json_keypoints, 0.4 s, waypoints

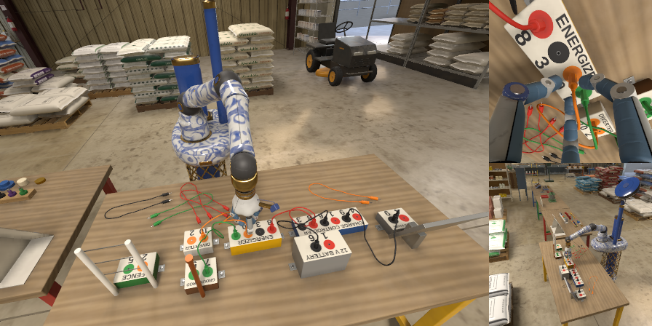R 611 178 106, -2 0 -100, 51 -86 -1, 26, tips 0 -21 147, 18 10 147, -18 11 146. Base. Camera 1080 132 714, -80 8 -60, 15 99 -6
{"arm": {"points": [612.5, 177.6, 225.7, 598.6, 197.8, 106.0, 622.5, 158.1, 105.5], "thumb": [0.0, -20.9, 146.8], "index": [18.4, 10.4, 146.7], "middle": [-18.4, 10.9, 146.4]}, "base": [0.0, 0.0, 0.000]}

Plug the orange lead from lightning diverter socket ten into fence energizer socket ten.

{"arm": {"points": [615.5, 175.7, 224.9, 605.6, 189.4, 105.1, 621.6, 162.8, 104.8], "thumb": [0.0, -12.5, 146.8], "index": [10.5, 6.3, 146.8], "middle": [-12.3, 6.8, 146.4]}, "base": [0.1, 0.0, 0.000]}
